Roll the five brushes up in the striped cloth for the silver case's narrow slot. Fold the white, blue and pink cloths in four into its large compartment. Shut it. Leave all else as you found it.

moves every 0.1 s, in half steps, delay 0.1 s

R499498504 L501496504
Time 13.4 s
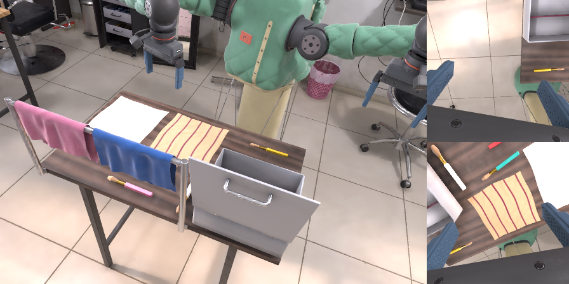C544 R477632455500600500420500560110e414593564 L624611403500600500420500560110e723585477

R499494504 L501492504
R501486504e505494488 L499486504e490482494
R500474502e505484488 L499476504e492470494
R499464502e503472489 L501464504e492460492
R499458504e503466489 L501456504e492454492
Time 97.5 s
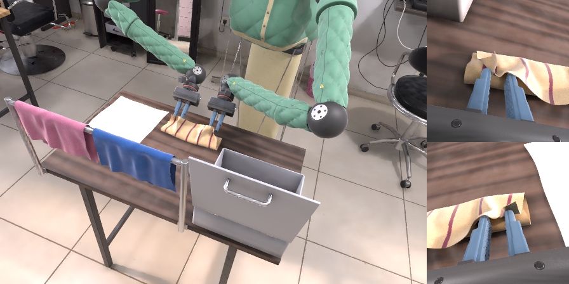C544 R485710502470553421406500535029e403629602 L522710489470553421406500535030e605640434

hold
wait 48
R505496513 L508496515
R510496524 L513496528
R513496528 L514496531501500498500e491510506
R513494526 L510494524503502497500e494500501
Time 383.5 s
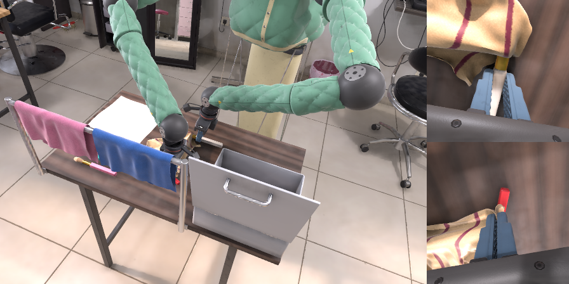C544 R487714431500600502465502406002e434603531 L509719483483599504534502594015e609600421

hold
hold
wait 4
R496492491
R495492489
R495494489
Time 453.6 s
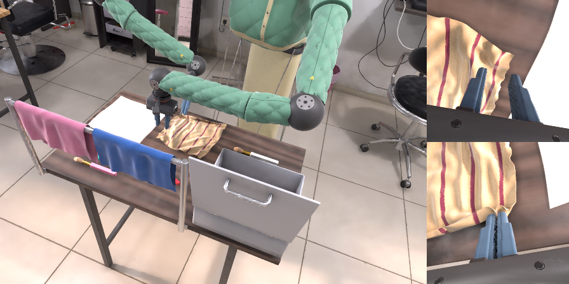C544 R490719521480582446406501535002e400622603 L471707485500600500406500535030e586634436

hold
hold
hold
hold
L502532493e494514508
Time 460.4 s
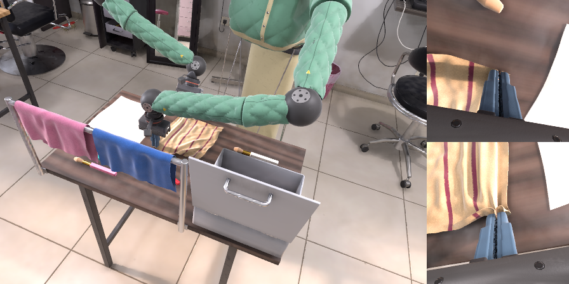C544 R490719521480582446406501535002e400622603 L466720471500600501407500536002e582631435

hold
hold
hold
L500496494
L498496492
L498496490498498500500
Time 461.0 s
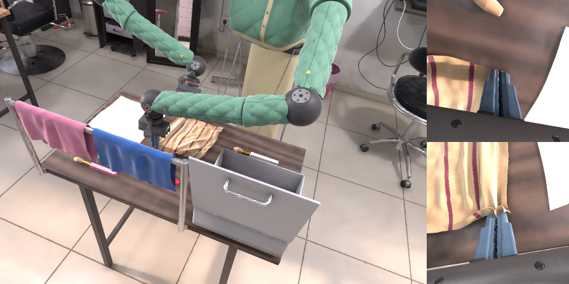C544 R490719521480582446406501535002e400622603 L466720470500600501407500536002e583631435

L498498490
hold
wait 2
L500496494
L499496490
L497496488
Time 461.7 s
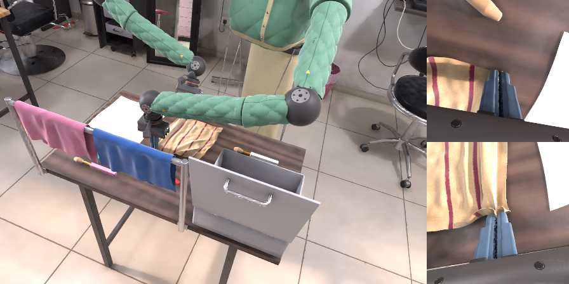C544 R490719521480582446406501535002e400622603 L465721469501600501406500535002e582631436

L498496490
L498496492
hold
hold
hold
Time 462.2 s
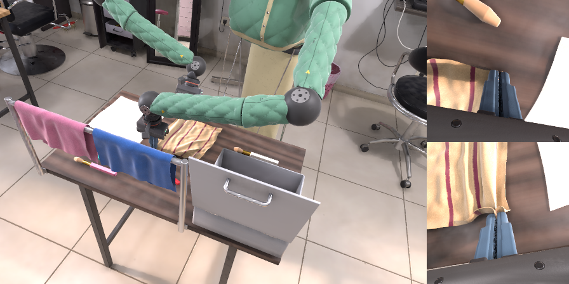C544 R490719520480582446406501535002e400622603 L465720468501600501406500535002e582630436

L500496492
L499496490
L497496488
L497496488
hold
hold
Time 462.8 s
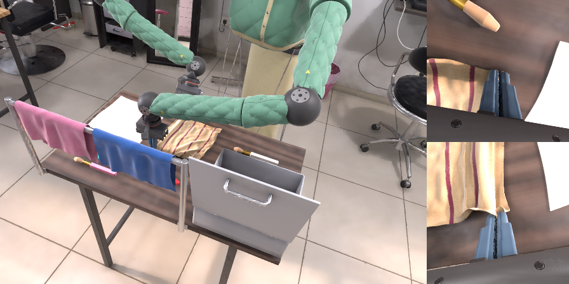C544 R490719520480582446406501535002e400622603 L464720466501600501406500535002e582630436

hold
L500496492
L498496490
L497496488
L497496488
hold
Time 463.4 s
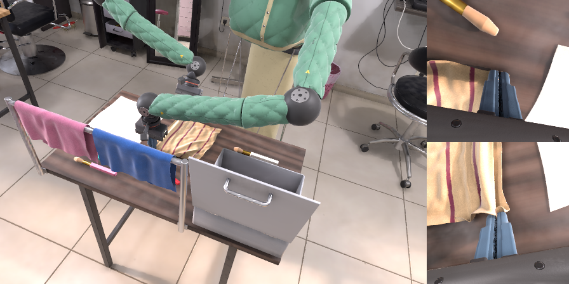C544 R490719520480581446406501535002e400622603 L464720465501600501406500535002e582630436

hold
hold
L501498498
L502498501
L503500503
L503500505
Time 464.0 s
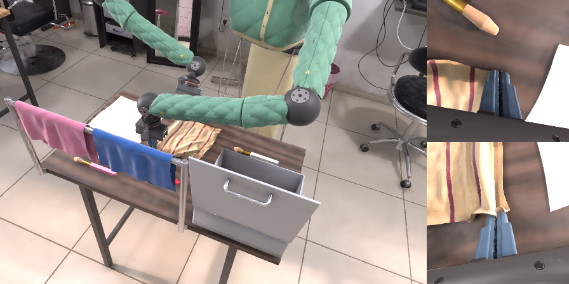C544 R490719520480582446406501535002e400622603 L464721466501600501406500535002e582631436

hold
hold
hold
R505498505500500502526 L501496498498500500526
hold
R505498505502500500500
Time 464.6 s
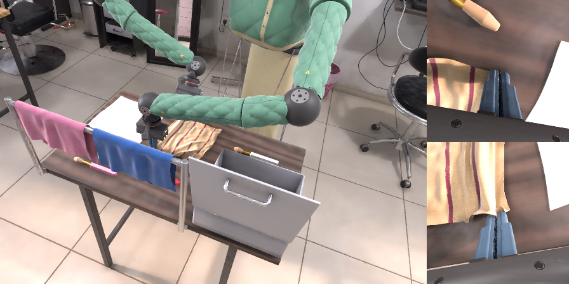C544 R490719521480582446406500535002e400623603 L464721467501600500406500535002e582631436

hold
hold
hold
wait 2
R506498499
hold
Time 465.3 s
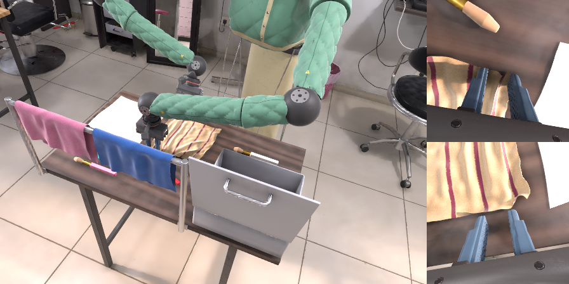C544 R490719521480582447406500535028e400623603 L464721466500600500406501535028e582631436

R504498499
hold
hold
R503484505 L502484500
R507468511 L502468500
R508458515 L502456500e494480493
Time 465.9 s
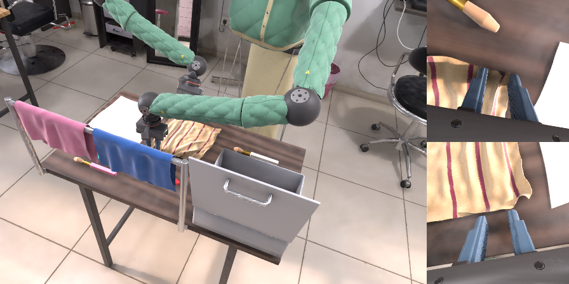C544 R491719521480582447406500535028e400623603 L464721466500600500406501535028e582631436

R508454515e491472504 L504450501e494476491
R502450508504496501500e487458499 L504446501500504500500
R492448502511492501500e484444500 L507446502500508500500
R471446499515488500500e478422512 L520440505500516500500
R450444496519484501500e474400521 L535436510502522500500
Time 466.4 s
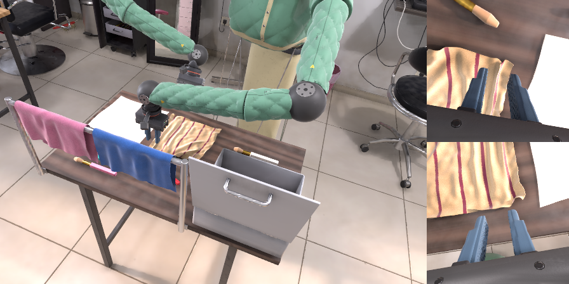C544 R491708524481583448406499534028e397614604 L464709466500600500407500537028e583623433

R426444492521482503500e475388533 L558434516502526500500
R413448489523482502500e479384538 L575434520500528500500
R410458486523482500500e489414544 L590442520500530500500
R417468482521482501500e494446541 L594452519500530500500
R428480477517478502500e496458524 L591468516502528500500
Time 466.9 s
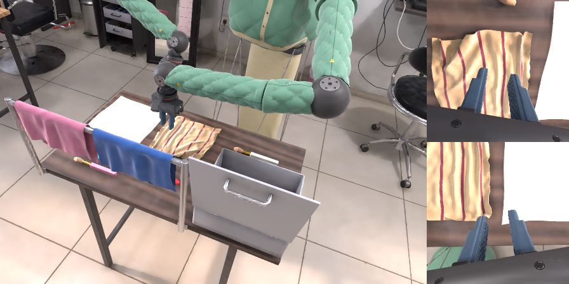C544 R471694521487592463402493516028e392588614 L480691470500600499419500559028e596614426

R437488471511472501500e498460509 L587480509502528500500
R440494466509470502500e500486508 L583490503500530500500
R442494467509470502500e498492509 L579496501500530502500
R442494467509470502500 L581498500501532504500
R445492462506468500500 L580498498501530504500
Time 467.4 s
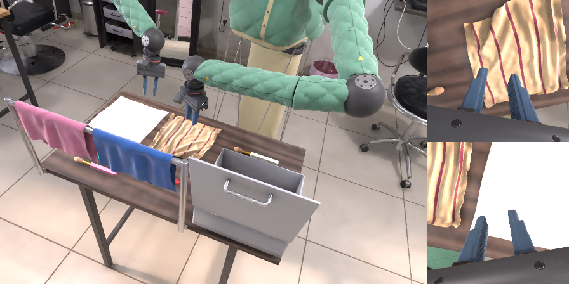C544 R455691514493595470401491494028e391581621 L500687473499600500436500576028e616608422

R444492459506468500500 L581496496499530504500
R446494458509470502500 L581498496499530502500
R445494456509470502500e504474451 L583498493500530502500
R447496454508468500500 L582498491501530504500
R447496454507468502500 L584498491501530504500e587478509
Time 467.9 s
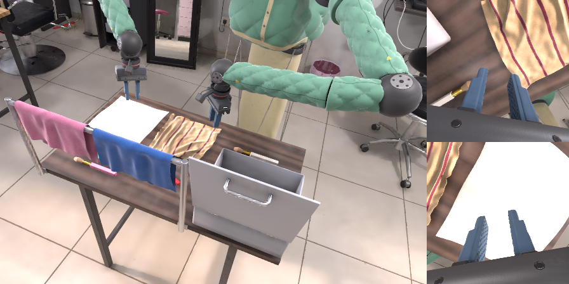C544 R439690504500597476406492466028e391574615 L521687472495600500459498591028e639605422

R451494453507470502500 L584498491501530504500
R453496454506470500500 L580498490499530504500
R455496454508470500500e509504440 L579498488499530504500
R458498455506470500500e511506437 L581498485500530502500
R459498451504468501500 L580498484501530504500
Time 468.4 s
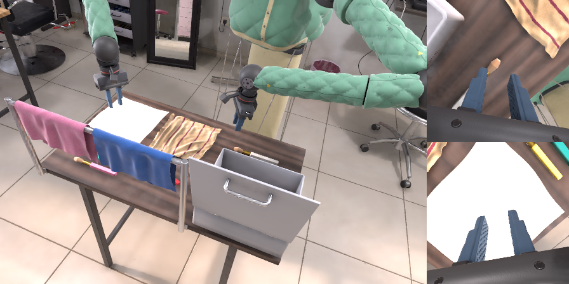C544 R425690490506599485422496438028e393572605 L544687469491600502489497599028e664600427

R461504454504470499500 L574504483499526504500e582482531
R464508456501472498500 L572510484499524504500e574482533
R464514456500472498500 L570516482499524504500e571484534
R469520460500474498500 L562522484497522505500
R474518461500478498500 L556524486497518505500
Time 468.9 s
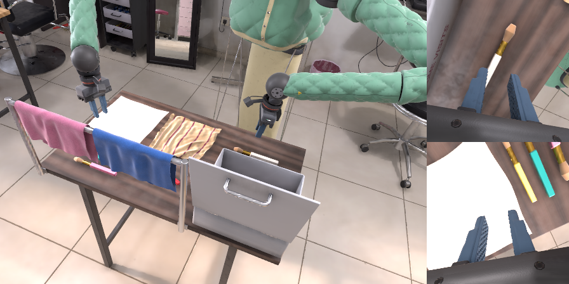C544 R414692477511599490441499419028e395576593 L564689464488599505514497599028e688595436

R477518467500480498500 L551524489499516504500
R478516471500482498500 L547522488499516502500
R481516474500484498500 L541520490499514502500
R484512479498486499500 L533516492499510502500
R489510482498488499500 L529514493499510502500
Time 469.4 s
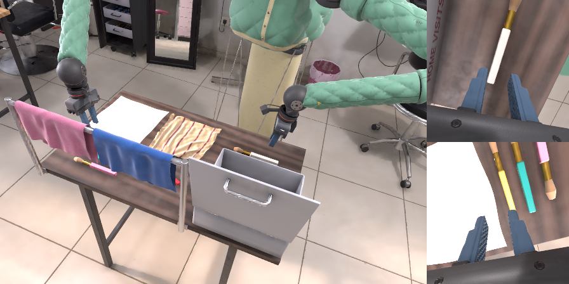C544 R408697467515599493457500410028e398584584 L578696460485599505529499596028e702593445

R490508486500490500500 L523510494500508502500
R493506489500494500500 L518508497500506502500
R497502495e510510475 L510504499
hold
hold
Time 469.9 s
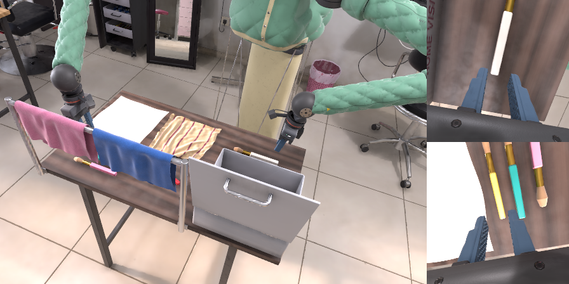C544 R406700463517598494464500407028e399587580 L583699458484598506535500594028e707593449

hold
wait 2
R499498504 L499496504
R497498505
hold
L499496502
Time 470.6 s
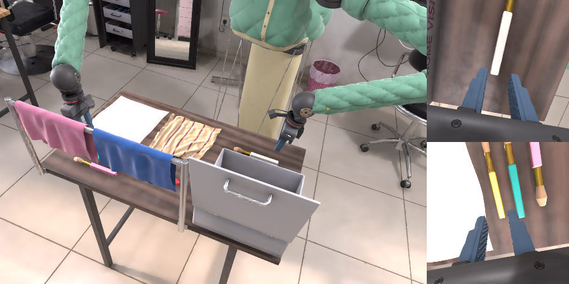C544 R406700463516598494464500407028e399586580 L583699458484598506535500594028e707593449

hold
hold
R523522494502498510500 L502528501495500489500
R546550486507498519500 L506560500493500479500e438530458
R551576483510500522500e538524414 L508582498492500477500e424536453
R536584487507500521500e539532420 L507582496491500480500
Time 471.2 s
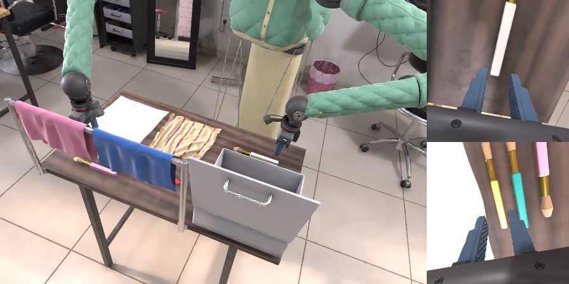C544 R412707461508600497465500406028e402587575 L584708458493600503535500594028e702595445

R521572495503500514500 L505568503
R511554501 L500548506
R503526505 L500522506
hold
hold
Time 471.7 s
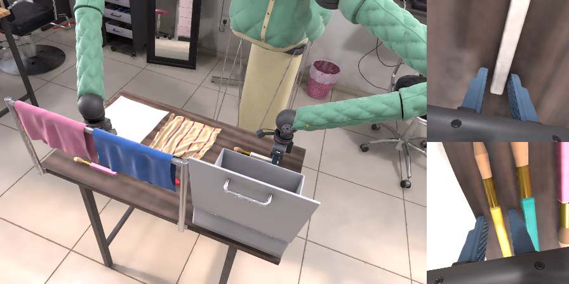C544 R416722460500600500465500406028e407594565 L584721458500600500535500594028e692602440

hold
hold
L500498502
hold
R499496502 L501496504500500498500
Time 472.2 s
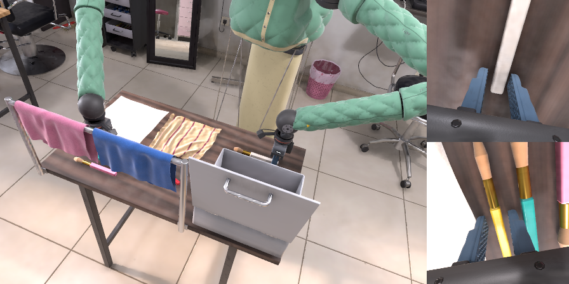C544 R416722459500600500465500406028e407594564 L585722458500600500535500594028e692602440

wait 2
R500498502
hold
R500498502500500500494 L499498502500500500494
hold
L500496502500500500494
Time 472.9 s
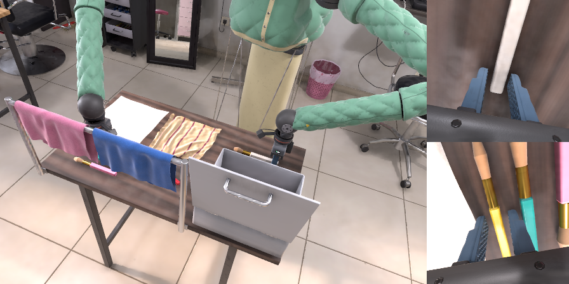C544 R416722459500600500465500406028e407594564 L585721458500600500535500594022e692602440

R499496504500500500494 L500496502
L500498502500500500494
R500496502500500500494
R500498502
R500498502500500500497
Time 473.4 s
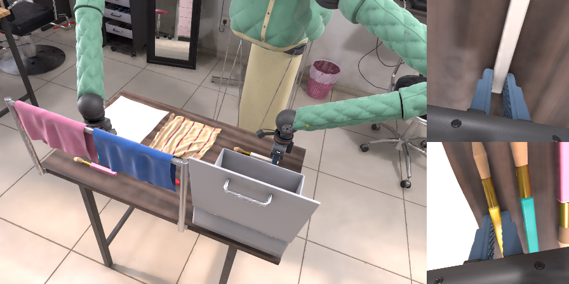C544 R416722459500600500465500406011e407594564 L585721458500600500535500594015e692602440

L500498502500500500495
R500498502500500500497 L500498502500500500504
R500498502500500500497
R500498502500500500497
R499498504500500500497
R499498504500500500497
R499498502500500500497
R500498502500500500497 L499498504
R500498502500500500497
R501498504498500500497
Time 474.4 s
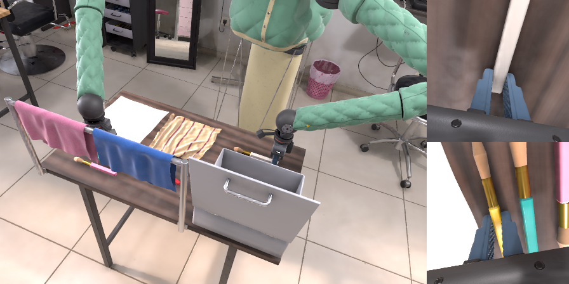C544 R416722459500600500465500406011e407594564 L585721458500600500535500594015e692602440

R501498504498500500497
R500498502500500500504
L500498502
hold
hold
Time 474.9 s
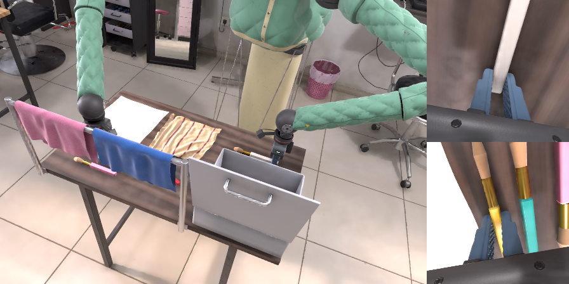C544 R416722459500600500465500406011e407594564 L585721458500600500535500594015e692602440

R499480504 L500492502
R499462504e501486496 L499486502
R499446502e500474498 L499478502
R503444503 L499474502
R510450506 L497472505
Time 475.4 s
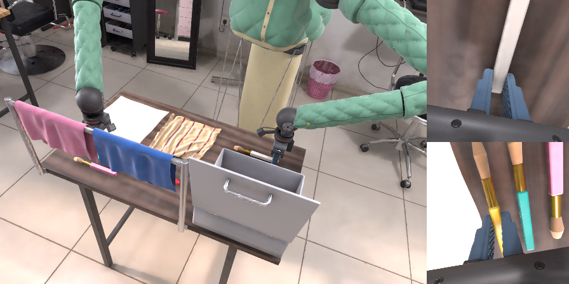C544 R416714459500600500465500406011e406589565 L585719458500600500535500594015e693601440

R519462510 L495470505
R539468517 L495468503
R562470525e501482496 L495472503
R585474534e502480493 L493474506
R601478538e504480491 L489476507
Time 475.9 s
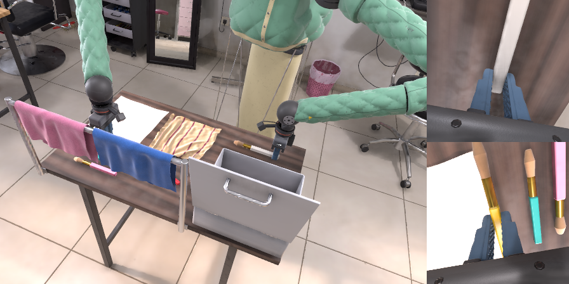C544 R426705463500600500465500406011e404582568 L583712458500600500535500594015e694599441

R603482540e505488486 L484476508
R601488540 L478480510
R597492539e510496481 L472480511
R593498540e512496476 L468482512
R593502540 L468484512e464502478
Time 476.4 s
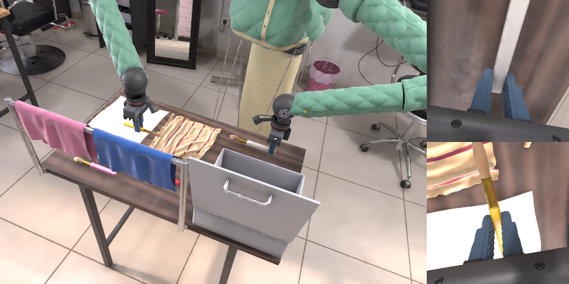C544 R450702473500600500465500406011e405576568 L579707460500600500535500594015e691599439

R593506542 L470486512e460498479
R595510542e515518469 L470486512
R594520544 L470494514
R579516535 L472490511
R566520531 L474492511
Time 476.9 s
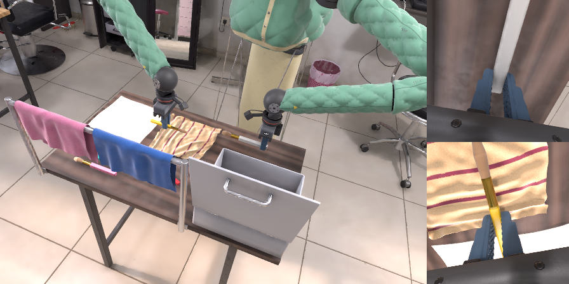C544 R477705484500600500465500406011e408577562 L570704462500600500535500594015e683600434

R547522523 L478494510
R531520515 L480494509
R519524510e505544495 L482494509
R510530506e500562506 L484494508
R505534505e501556504 L485496508
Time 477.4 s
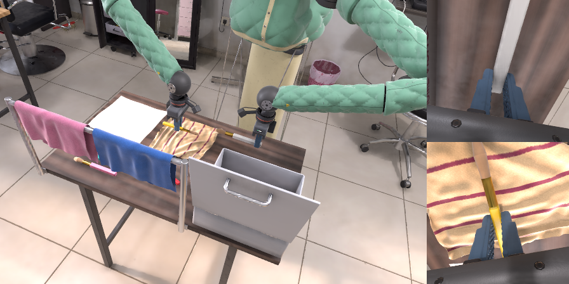C544 R487711488500600500465500406011e410584558 L565703464500600500535500594015e677601432

R503534503e507540494 L487496505
R500528502 L491496504
R500524502 L493498504
L497498505
hold
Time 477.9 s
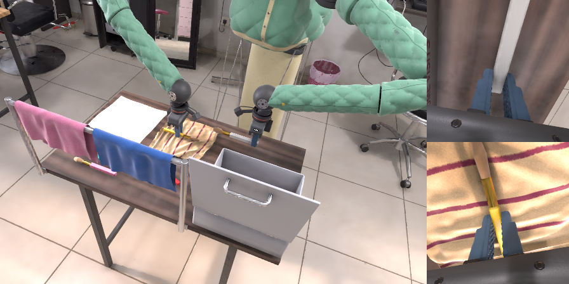C544 R488720488500600500465500406011e410593558 L562703465500600500535500594015e674602431

R499496502
hold
hold
R500498502
R500498502500500500513
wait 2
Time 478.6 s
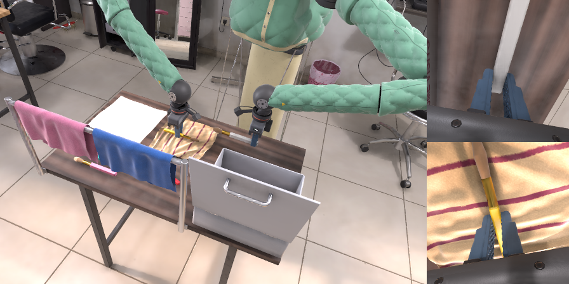C544 R487721488500600500465500406011e410594558 L562703465500600500535500594015e674602431

hold
hold
hold
R500480502500500500504 L493496506
R500462502 L484496508
R499446502 L476494512
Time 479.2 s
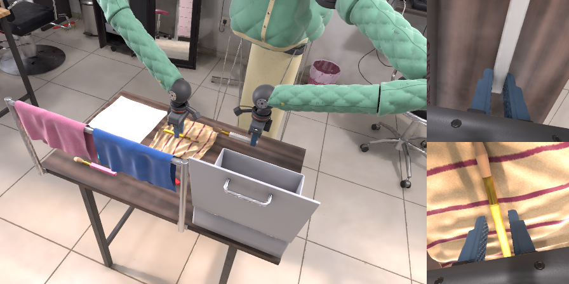C544 R487718488500600500465500406028e410593558 L561703465500600500535500594015e673602430

R499442502e495464503 L470494514
R493444498 L465494517
R485452491 L461496518
R465460476 L457498519e447512485
R444466461 L455498518e440508484
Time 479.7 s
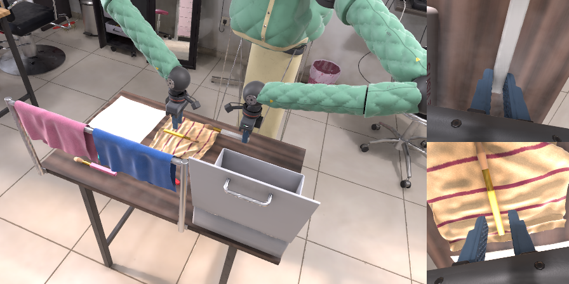C544 R485705486500600500465500406028e408584561 L552702469500600500535499594015e664605428

R428470446 L455498518
R420474438e501494498 L455498520
R417480434e503496489 L456500522
R418484430 L454500520
R426492436 L457500519
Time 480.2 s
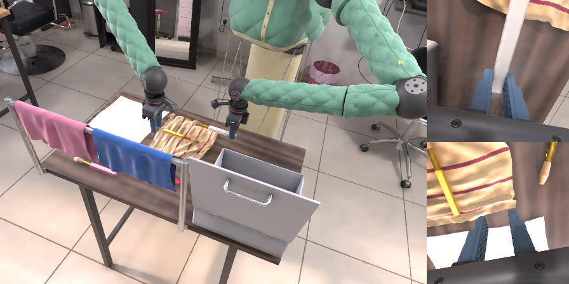C544 R467699472501600501465501406028e407579562 L541703473501600500535500594015e650607424

R428496438e514520476 L455500520
R430502437e516522473 L457502519
R429502433e522528464 L457502519
R432510435e524536463 L459508519
R433504432e527534460 L457502517
